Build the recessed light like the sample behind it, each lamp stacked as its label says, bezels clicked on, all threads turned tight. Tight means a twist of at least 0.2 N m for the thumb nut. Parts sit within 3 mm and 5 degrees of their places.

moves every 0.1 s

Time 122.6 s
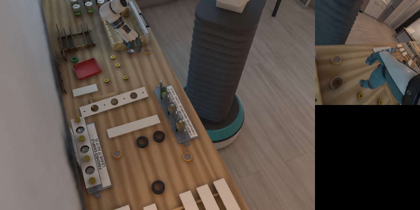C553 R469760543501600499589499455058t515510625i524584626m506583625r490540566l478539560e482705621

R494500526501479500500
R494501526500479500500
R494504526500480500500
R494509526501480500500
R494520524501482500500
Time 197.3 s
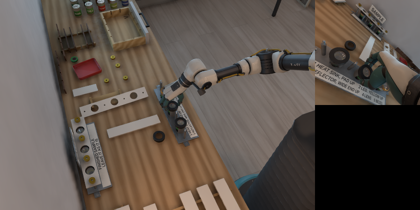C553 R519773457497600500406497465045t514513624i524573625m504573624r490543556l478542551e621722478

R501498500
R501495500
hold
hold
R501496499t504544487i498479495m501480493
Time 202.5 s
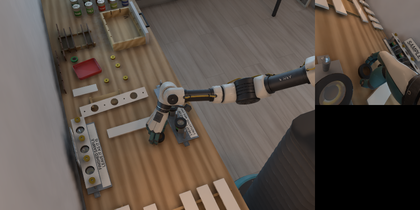C553 R504786424499600499450499413057t515512624i523584626m506584625r490540566l479539560e592727440

Rt500504500i500496499m500495500
hold
Ri500495500m500495500
Rt500505500i500495500m500495500
Rt500505500i500495500m500495500
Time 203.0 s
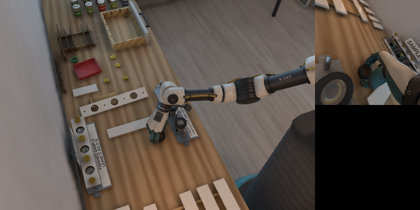C553 R504786424499600499450499413052t515512624i523579625m506580625r490540566l479539560e592727441

Rt500501500i500499500m500495500
Rt500506500i500498500m500498500r500500499
Rt501517498i500494499m500495498r500500497l500500498
Rt502527495i499489498m500491497l501500497
Rt502528495i499489498m500489497r500500497
R501496499t502528494i499487498m500487497r500500497l501501497
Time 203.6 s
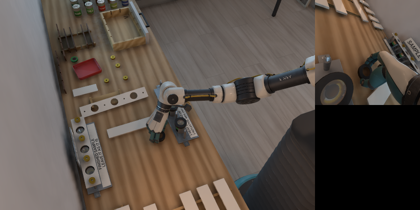C553 R504786424499600499450499413048t515514624i524576625m506577625r490540563l479539557e592727441

R501488498r500500497
R501474499r500500497l500500498
R502460500i498486498r500500497l500500498
R503451505500501500500
R504447512500504500500r500501497l500501498
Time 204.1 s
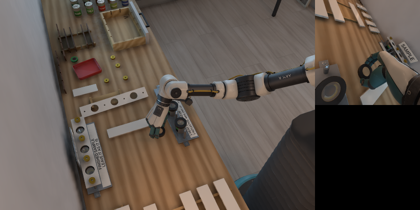C553 R504772425499600499450499413047t515515624i524577625m506577625r490540559l479540553e594726445

R505456525500509500500
R506470540499515500500
R508487551499518500500r499501499l500501499
R508494556500520500500
R508497555500520500500
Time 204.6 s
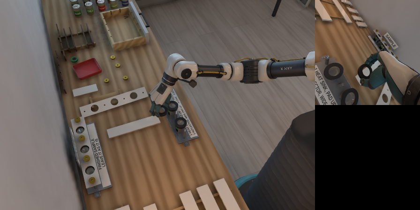C553 R507760445499600499431498428047t515514624i524577625m506577625r490541557l478541552e602721465

R508498555500520500500r500501499l500501499
R508498555500520500500
R508498555500520500500
R507502551500518500500
R507509545500516500500
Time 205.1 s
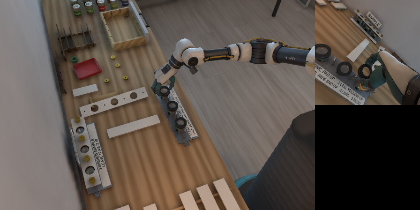C553 R510760472498600499411498455047t515514624i524577625m506577625r490542556l478542551e612710483

R505514531500512500500
R503515516
R502511504501502500500
hold
R501500499
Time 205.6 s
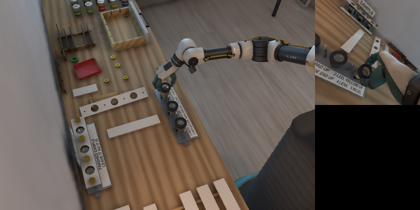C553 R511767481499600499406498465047t515514624i524577625m506577625r490542556l478542551e614710484

hold
hold
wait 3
R500498498
hold
hold
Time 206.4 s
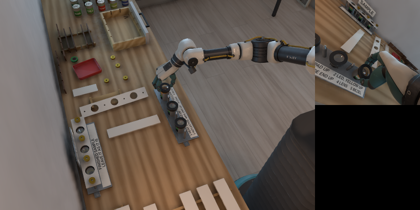C553 R511767480499600500406498465047t515514624i524577625m506577625r490542556l478542551e613711483

hold
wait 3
R501501499
R501505499
R501507499
R501507499
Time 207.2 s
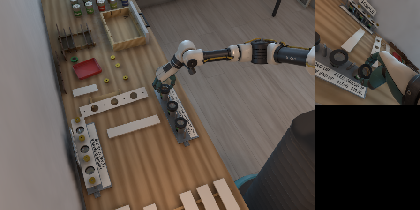C553 R511769480499600500406498465047t515514624i524577625m506577625r490542556l478542551e613712482

R501507499
R501506499
R501503499
hold
hold
R501501499t503533492i498483496m499484495r500501500
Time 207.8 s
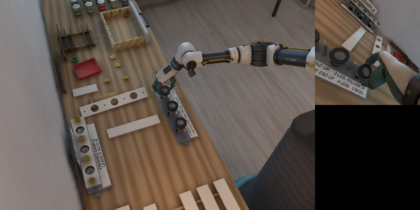C553 R511772480498600500406498465047t515514624i524577625m506577625r490542556l478542551e613714481

R501503499t505548482i497474493m499476491l501499501
R501506499t506553479i497472492m499473490l500499500
R501509499t506554477i497471491m500472490
R501511499
R502514500
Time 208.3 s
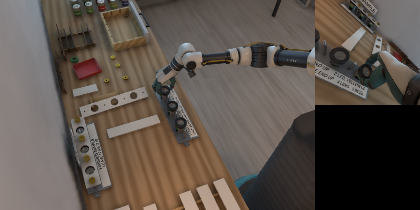C553 R510772480498600500406498465046t516515624i523575625m507576625r490543556l478541551e612715480

R502515500
R502516499
R502516499
R502516500
hold
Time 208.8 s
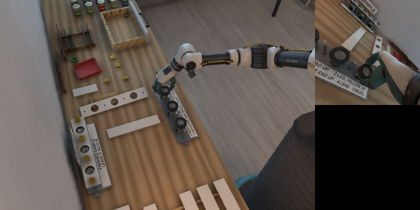C553 R510773480497600500406497465046t516514624i523575625m507575625r490543556l478541551e611716479

hold
R502508499
R502501499
R502497499
R502495499
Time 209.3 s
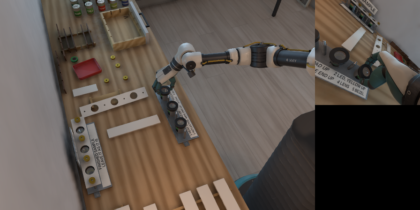C553 R510772480499600499406498465046t516514624i523575625m507575625r490543556l478541551e612715480

R502495499
R502495499
hold
hold
Rt502530493i499485497m499486496
Rt500499500i500499500m500499500
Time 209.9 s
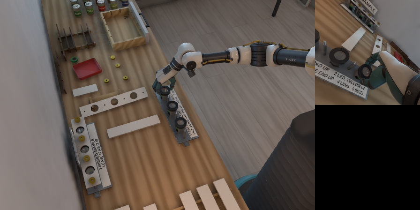C553 R510772480498600500406498465047t516514624i524576625m507576625r490543556l478541551e613714481

Rt500498500i500502500m500502500
Rt500496500i499504500m500504500
Rt500492499i499508500m500508500r500499502l500500501
Rt499496500i500508500r500500504l501497503
Rt499500500i500503500m500502500r500499504l501498505
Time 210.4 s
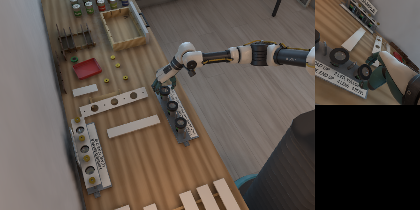C553 R511771480498600500406498465063t516506624i523585625m507585626r490542559l478540553e613714481

Rt499504500i500498500r500497504l501499503
Ri500497500m499498500r500498504l501500502
Rt500503500r500498504l500500502
R501495499r500500502
R501489499r500500502l500500502
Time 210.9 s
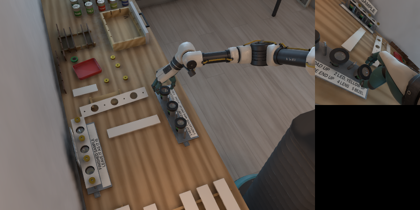C553 R511771480498600500406498465056t515511624i523582625m506583626r490540564l478539557e613714481

R501481499r500500502
R502474499r500500502l501500502
R502474499
R501478499
R501487499l500500501
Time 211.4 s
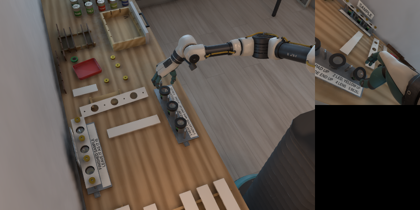C553 R511761480498600500406498465056t515511624i523582625m506583626r490540566l479539559e614707486

R501493499
hold
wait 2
Ri500501500m500499499
Rt500495501i499507501m499488496
Rt500486501i496516501m499470480
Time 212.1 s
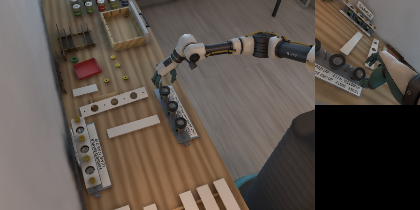C553 R511760480499600500406498465057t515509625i523586626m505575623r490540566l479539560e614706487

Rt500480499i494520499m500465462
Rt500482498i493516497m501475459
Rm501490470
hold
Rm500499494
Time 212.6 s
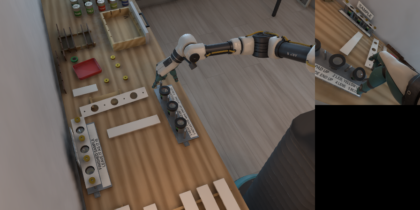C553 R511760480499600500406498465071t515488623i515605624m506543576r490540566l479539560e614706487

Rm500500498
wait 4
B499499501
B498497503
B496495504
B495494506
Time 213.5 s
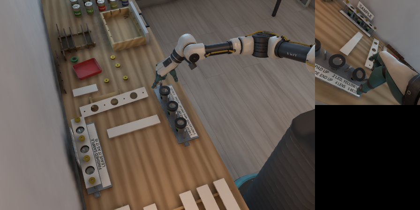C553 R510760480499600500406499465071t515488623i515605624m506543575r490540566l479539560e613706487

B494493507
B494491509
B492489510
B491488512
B489487513
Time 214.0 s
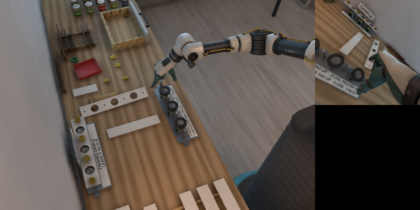C553 R509760481499600500408499462071t515488623i515605624m506543575r490540566l479539560e612706491

B489485514
B487483516
B487482517
B485481519
B485479520
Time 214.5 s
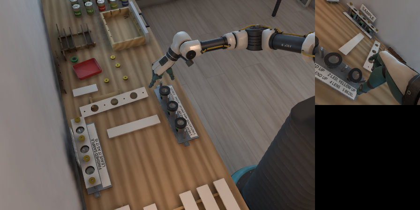C553 R506760482499600499410499456071t515488623i515605624m506543575r490540566l479539560e608706498

B484478521
B483477522
B481475524
B480474525
B480473526
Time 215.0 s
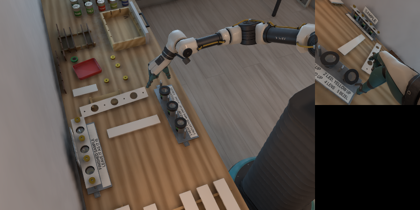C553 R502760483499600499414499449071t515488623i515605624m506543575r490540566l479539560e603706508

B480472526
B478471528
B477470529
B477468530
B477467530
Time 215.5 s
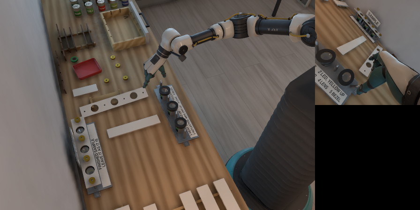C553 R498760484499600499420498441071t515488623i515605624m506543575r490540566l479539560e595706519

B476467532
B475466533
B474465533
B474465533
B474465534
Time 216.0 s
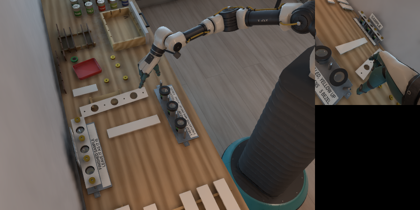C553 R492760485499600499427498431071t515488623i515605624m506543575r490540566l479539560e584706531

B474463535
B473462535
B473463535
B472462536
B472462536
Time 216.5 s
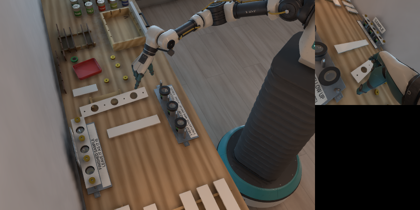C553 R486760485499600499436498424071t515488623i515605624m506543575r490540566l479539560e571706542

B472461537
B472461537
B472461537
B471461537
B472461537
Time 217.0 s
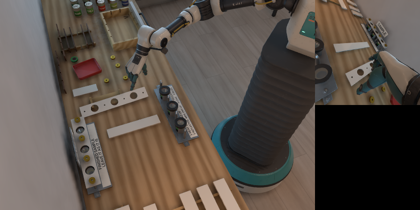C553 R479760484499600499447498415071t515488623i515605624m506543575r490540566l479539560e556706552

B472461537
B472461537
B472462536
B472462536
B473462536
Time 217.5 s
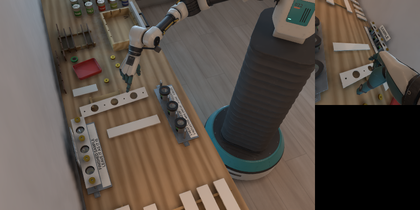C553 R473760482499600499459498409071t515488623i515605624m506543575r490540566l479539560e540706560

B473463535
B474464534
B473464535
B474464534
B474465534
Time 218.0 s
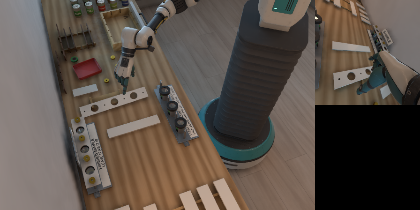C553 R467760479499600499471499404071t515488623i515605624m506543575r490540566l479539560e525706565

B475466533
B476467532
B476467531
B477468530
B477469529
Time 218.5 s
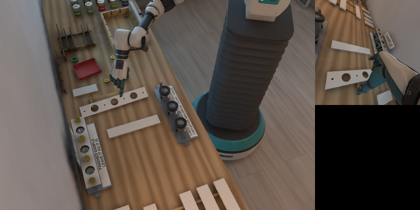C553 R462760476500600499482498402071t515488623i515605624m506543575r490540566l479539560e509706568

B478471528
B478471528
B480472526
B481473525
B482475524
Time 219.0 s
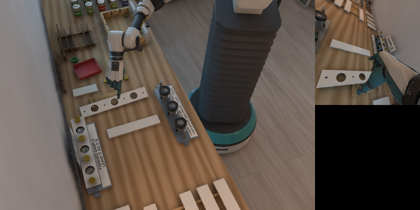C553 R458760474500600498492498400071t515488623i515605624m506543575r490540566l479539560e496706569

B482476523
B483478521
B484479521
B485480520
B486481518
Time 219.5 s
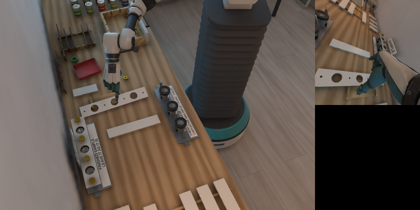C553 R456760471500600498500498400071t515488623i515605624m506543575r490540566l479539560e486706569

B487483516
B488485514
B489486513
B490487512
B492489511
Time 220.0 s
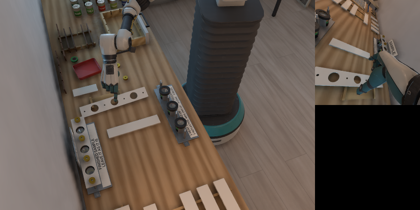C553 R454760469500600498505498400071t515488623i515605624m506543575r490540566l479539560e479706569

B493491510
B494492508
B495493506
B496495504
B497497503
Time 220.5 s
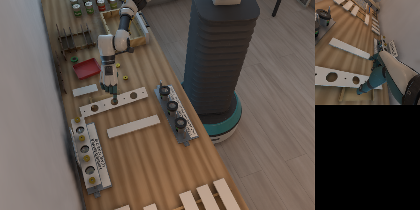C553 R453760468500600498508498400071t515488623i515605624m506543575r490540566l479539560e475706569

hold
hold
hold
hold
hold
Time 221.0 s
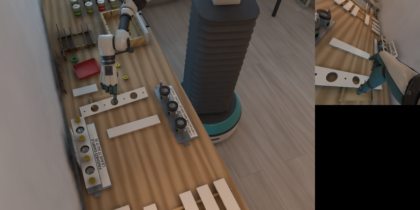C553 R453760468500600498508498400071t515488623i515605624m506543575r490540566l479539560e475706569

hold
hold
hold
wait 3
R500498502500498500500t500513501i500492501
R499499503499495500500t500516500i500488501
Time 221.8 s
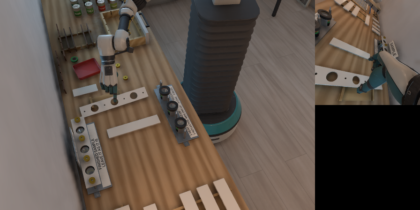C553 R453760468500600498510498400061t515495624i515599626m506543575r490540566l479539560e475706569

R497500505499490500500t500514499i500488501
R495502507499486500500t500510493i500493499
R493507508499483500500i500492490
R494514509499483500500t500503494i500497495
R497526507499488499500t500501496i500497492
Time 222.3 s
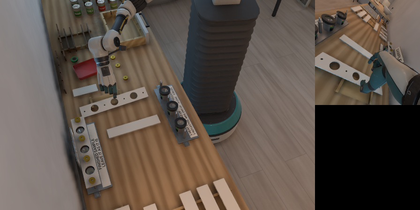C553 R449765471501600497533496406041t515509617i515586620m506543575r490540566l479539560e475706566

R500533504499493500500t500507498i500495501m500500499r500500499l500500499
R501529501t498501499i500498497m500500499r500501500l501500500
R502518501i500500498m501500500
R501508501t500497500m500500501l500500501
R501503502
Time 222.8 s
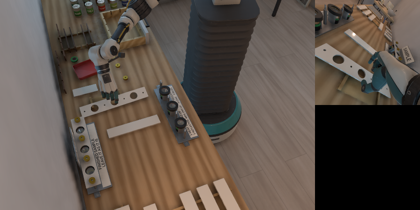C553 R449776472501600496537496407038t514510615i515584616m506543574r490541566l479539560e481712561

R501500501
hold
hold
hold
R502499501502500501500t500498503i500502503
R502501501505500502500
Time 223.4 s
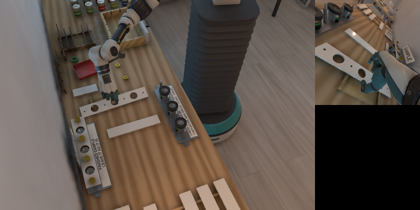C553 R449777472501600498537498407041t515508617i515585618m506543575r490541566l478539560e481712560

R503504500508500503500
R503506499511500504500
R504507499513500505500
R503508499512501505500
R503509501509501504500
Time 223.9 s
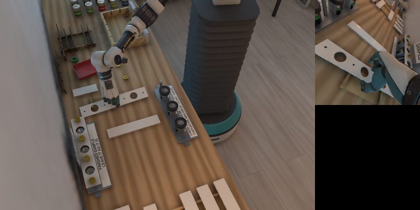C553 R450781472494599516536517408042t515508619i515586619m506543575r490541566l478539560e488715549

R502510502506500503500
R501509504
R501508504
hold
R501500502
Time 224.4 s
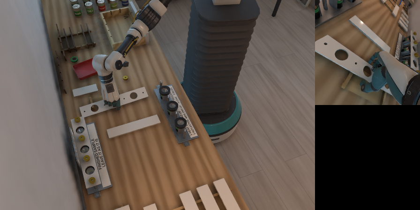C553 R450785472492598519536521409042t515508619i515586619m506543575r490541566l479539560e492715544

hold
hold
R501504502t500502497i499496494
R501507502t500505492i500496492
Ri500495492
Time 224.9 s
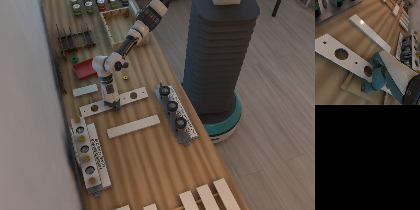C553 R449787472492598519536521409036t515511614i515582612m506543575r490541566l479539560e493715542

R502501503t500504493i500501502
Rt500503502i500494501m500500499l500500499
R502498503t501513502i502486499m500500497r500500497l501500497
Rt502522500i503477493
Rt503525496i504476492m500500497r500500497
